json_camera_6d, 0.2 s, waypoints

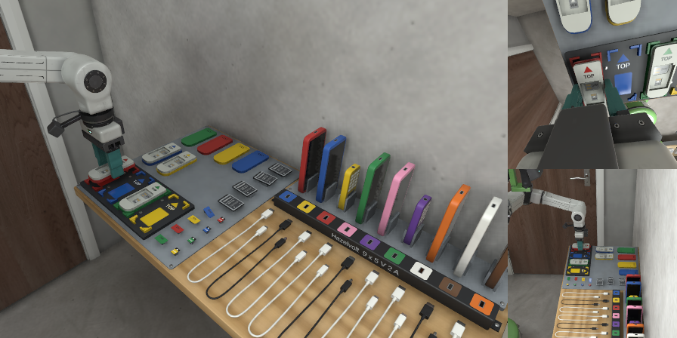R -340 -5 874, -2 82 58, 74 40 -54, 44. Base. Camera 544, 2 -82 -58
{"arm": {"position": [-0.340, -0.005, 0.874], "rotation": [0.670, -0.420, 0.612, 0.743, 0.396, -0.540], "gripper": 0.044}, "base": [0.000, 0.000, 0.000]}

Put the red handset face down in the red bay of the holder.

{"arm": {"position": [-0.341, -0.003, 0.876], "rotation": [0.669, -0.420, 0.613, 0.743, 0.397, -0.539], "gripper": 0.040}, "base": [0.000, 0.000, 0.000]}
